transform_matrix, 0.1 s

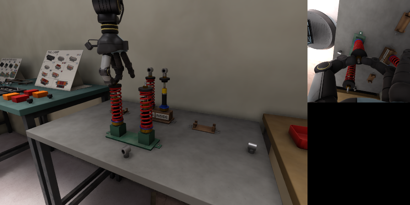R 655 127 233, 0 -1 -100, 99 15 0, 12, tips 0 -19 158, 30 123 158, 0 17 160, -30 123 158. Camera 141 -244 343, 89 35 -30, 37 -93 0
matrix: -0.150 0.989 0.003 0.655 0.989 0.150 -0.008 0.127 -0.008 0.002 -1.000 0.233; gripper: 0.012; thumb: 0.000 -0.019 0.158; index: 0.030 0.123 0.158; middle: 0.000 0.017 0.160; ring: -0.030 0.123 0.158

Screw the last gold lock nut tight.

matrix: -0.440 0.898 0.006 0.655 0.898 0.441 -0.006 0.127 -0.008 0.003 -1.000 0.233; gripper: 0.009; thumb: 0.000 -0.019 0.157; index: 0.030 0.125 0.157; middle: 0.000 0.012 0.159; ring: -0.030 0.124 0.157
